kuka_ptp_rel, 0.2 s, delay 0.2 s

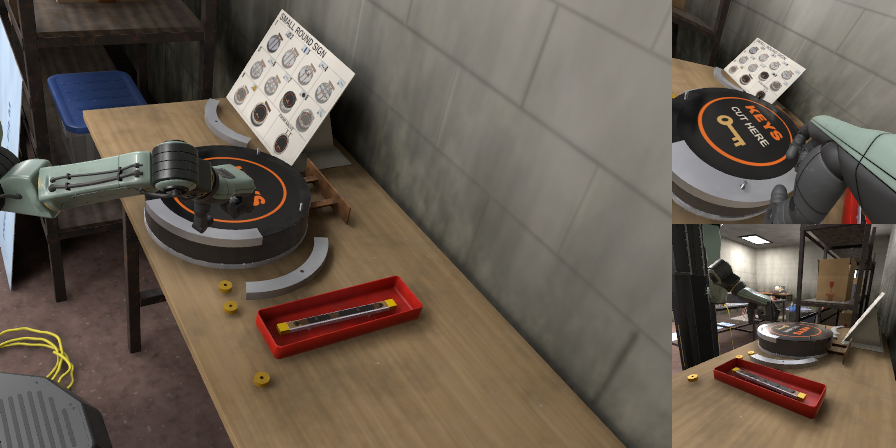R joints 38 1 113 43 -91 -49, 506 -124 121, 12 17 -98, 91 39 18, 27, tips 22 24 129, 22 88 130, 8 53 89, -14 48 80. Torso joints 708. Base. Camera 76 -1087 908, 48 65 -59, 86 -49 16

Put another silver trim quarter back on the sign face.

PTP_REL {A1 -2.99, A2 0.89, A3 0.05, A4 -8.64, A5 3.46, A6 12.14}
